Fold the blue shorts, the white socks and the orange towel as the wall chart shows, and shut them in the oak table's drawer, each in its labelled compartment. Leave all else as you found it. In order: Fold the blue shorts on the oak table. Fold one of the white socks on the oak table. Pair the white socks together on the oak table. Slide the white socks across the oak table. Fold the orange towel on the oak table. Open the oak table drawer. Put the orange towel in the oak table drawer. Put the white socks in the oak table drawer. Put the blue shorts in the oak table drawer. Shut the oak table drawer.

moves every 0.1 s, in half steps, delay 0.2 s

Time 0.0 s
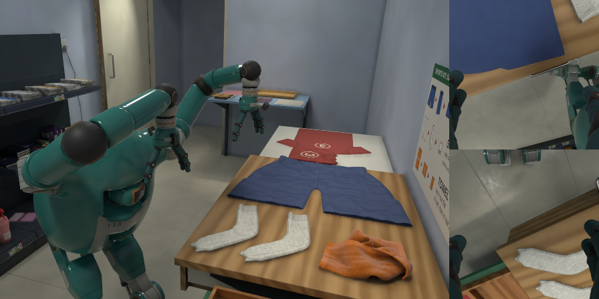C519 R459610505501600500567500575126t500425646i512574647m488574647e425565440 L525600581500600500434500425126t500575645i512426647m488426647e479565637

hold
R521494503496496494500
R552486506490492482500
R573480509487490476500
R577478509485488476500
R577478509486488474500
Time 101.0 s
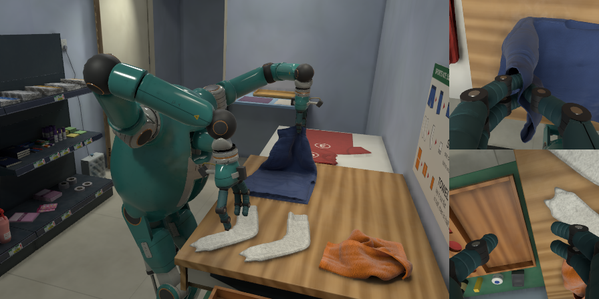C519 R508615451516598492545500589059t500462646i512537647m488538646e430532467 L580604615502600508471508405000t500505646i512496647m488497646e553555678

L511498538470500508500
L511498538472500509500
L511500538472500509500
L512510541470500508500
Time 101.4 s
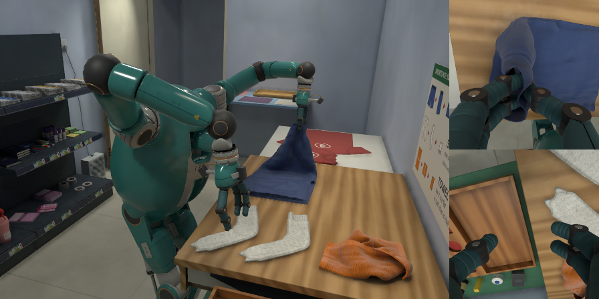C519 R508615451516598492545500589059t500462646i512537647m488538646e430532467 L582603623496599485471485405000t500505646i512496647m488497646e542555691

L513518543470500508500
L512522545469500510500
L514524546469500510500
L515524544470500508500
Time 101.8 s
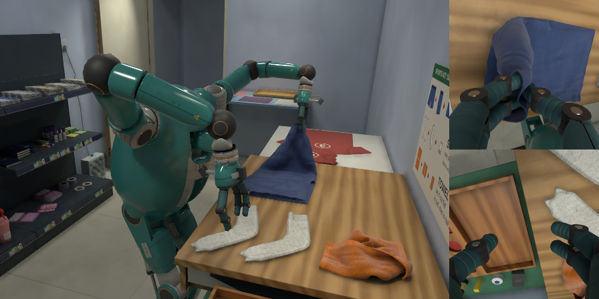C519 R508615451516598492545500589059t500462646i512537647m488538646e430532467 L585606631489593464473463411000t500505646i512496647m488497646e533555698

L515524544470500508500
L515526544470500508500
L512524543472500509500
L508514526482500505500
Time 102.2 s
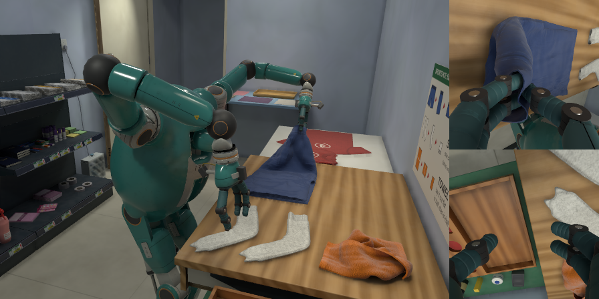C519 R508615451516598492546500589059t500462646i512537647m488538646e430532467 L588611641483581444477442422000t500505646i512496648m488496646e528555701

L503504508
hold
hold
L500500500
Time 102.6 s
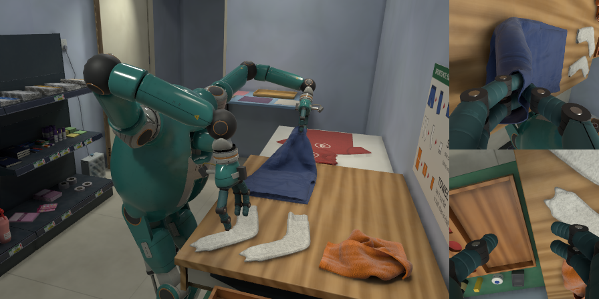C519 R508615451516598492546500589059t500462646i512537647m488538646e430532467 L589614645481574436479433429000t500504646i512496648m488496646e528556701

hold
hold
L504510511495500502500
L506520520488500503500
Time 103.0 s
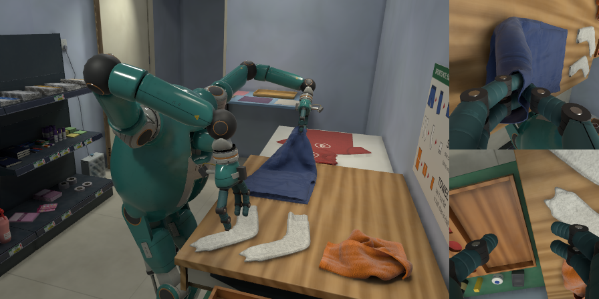C519 R508615451516598492546500589059t500462646i512537647m488538646e430532467 L589614645481574436479433429000t500504646i512496648m488496646e528556701

L509526524485500504500
L508526526485500504500
L507526523485500504500
L507526523485500504500
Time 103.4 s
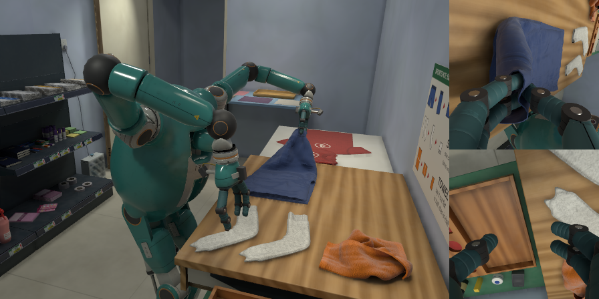C519 R508615451516598492546500589059t500462646i512537647m488538646e430532467 L590618649479568430480427435000t500504646i512496648m488496646e530557701

L507526523485500504500
L507526523487500505500
L506528520489500504500
L506530516492500503500
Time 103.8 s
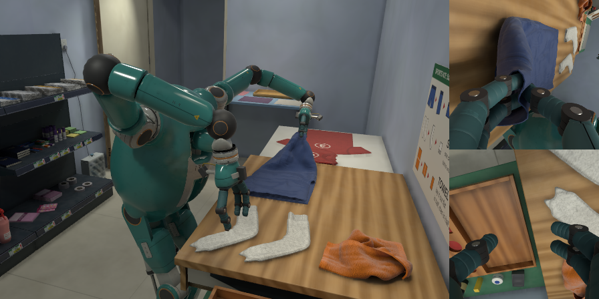C519 R508615451516598492546500589059t500462646i512537647m488538646e430532467 L592623654477559423483420443000t500504646i512496648m488496646e534560699

L504530515495500502500
L506530516495500502500
L506532516495500502500
L504534515495500502500
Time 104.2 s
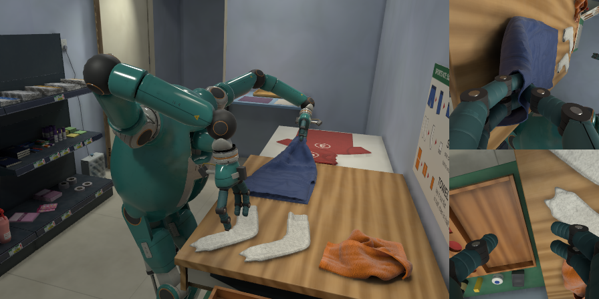C519 R508615451516598492546500589059t500462646i512537647m488538646e430532467 L593630657476555420484416448000t500504646i512496648m488496646e538565697

L505530513496500500500
L505528513496500500500
L503518508
hold
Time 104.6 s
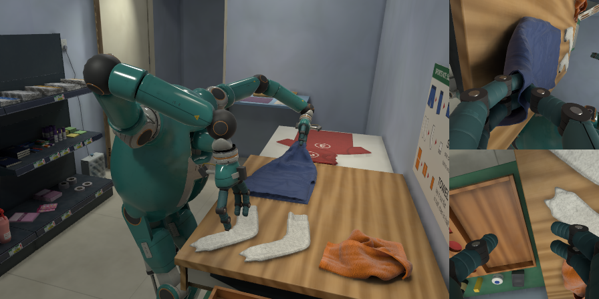C519 R508615451516598492546500589059t500462646i512537647m488538646e430532467 L594636660475551418485414451000t500504646i512496648m488496646e542571695

L500500500
hold
L501502503
L503510508
L507520514
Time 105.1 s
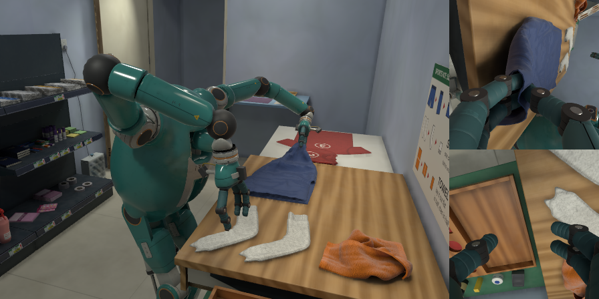C519 R508615451516598492546500589059t500462646i512537647m488538646e430532467 L594638661475550417485414452000t500504646i512496648m488496646e543573695

L509524515
L509526515
L508524517
L508524517
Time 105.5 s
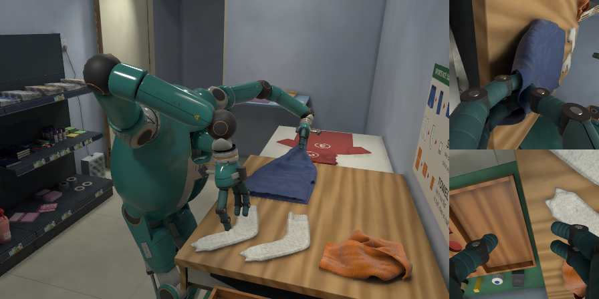C519 R508615451516598492546500589059t500462646i512537647m488538646e430532467 L595642664475550417485414452000t500504646i512496648m488496646e545577693

L508526517
L508524517
L504514511
hold
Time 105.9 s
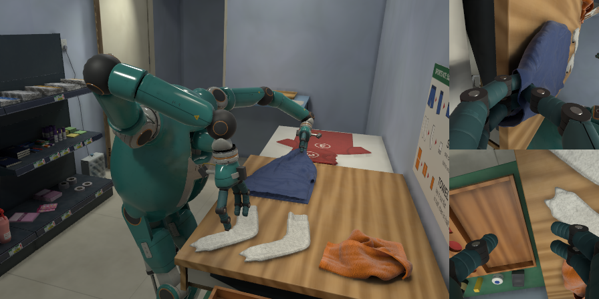C519 R508615451516598492546500589059t500462646i512537647m488538646e430532467 L597648667475550417486414452000t500504646i512496648m488496646e548584690

L500500500
hold
hold
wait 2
Lt500475485i500522488m500518490
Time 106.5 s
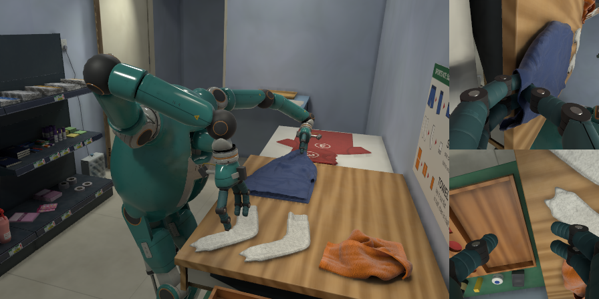C519 R508615451516598492546500589059t500462646i512537647m488538646e430532467 L597649668475550417486414452000t500504646i512496648m488496646e549587689

Lt500486491i500512493m500509494
Lt500505498i500495498m500493499
Lt500517500i500484499m500483500
Lt500520501i500482500m500482501
Lm500487501
Lt500505500i500494500m500495500
Li500499500m500499500
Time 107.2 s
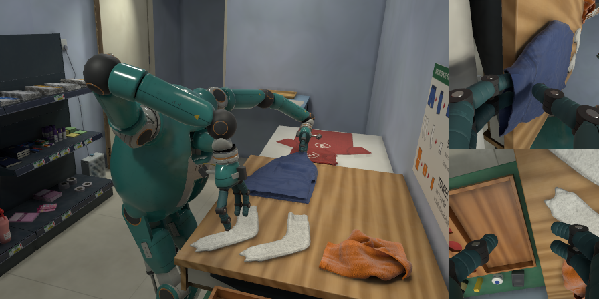C519 R508615451516598492546500589059t500462646i512537647m488538646e430532467 L597649668475550417486414452022t500520645i512481646m488481646e549587689

Lt500499500
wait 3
L501500503
L504498511
L507494519
L507494523
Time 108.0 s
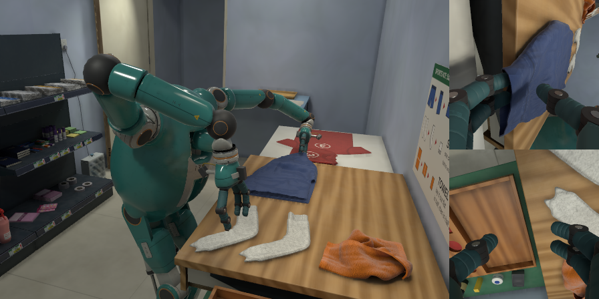C519 R508615451516598492546500589059t500462646i512537647m488538646e430532467 L597649668475550417486414452027t500522645i512479646m488478646e549588689

L506494520
L503494512
L501496507
L500498504
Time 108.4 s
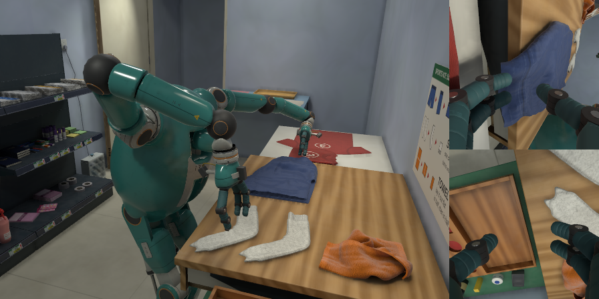C519 R508615451516598492546500589059t500462646i512537647m488538646e430532467 L598648673475550417486414452027t500522645i512479646m488478646e552595685

Le500504500
hold
hold
hold
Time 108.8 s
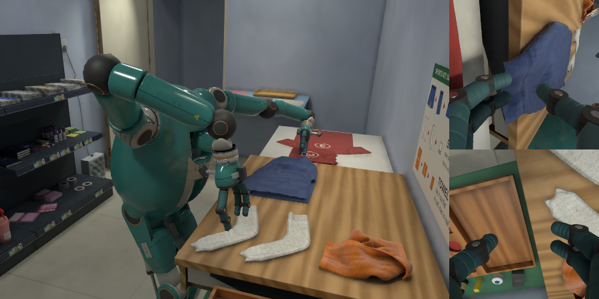C519 R508615451516598492546500589059t500462646i512537647m488538646e430532467 L598647674475550417486414452027t500522645i512479646m488478646e553598683

hold
L500500500t500502500i500499500m500499500
L495496502503500499500t500507500i500494500m500494500
L486490502508500497500
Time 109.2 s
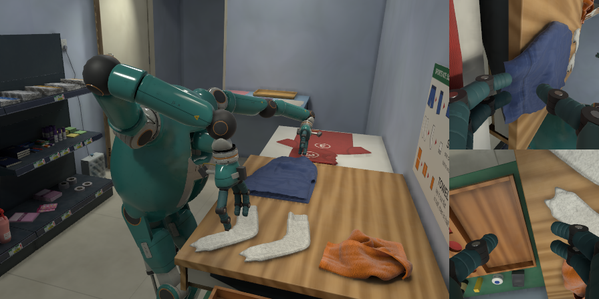C519 R508615451516598492546500589059t500462646i512537647m488538646e430532467 L598647674475550417486414452027t500522645i512479646m488478646e552598683

L479486504511500496500
L479488504511500496500
L480488504510498498500i500499500
L475482506512498497500
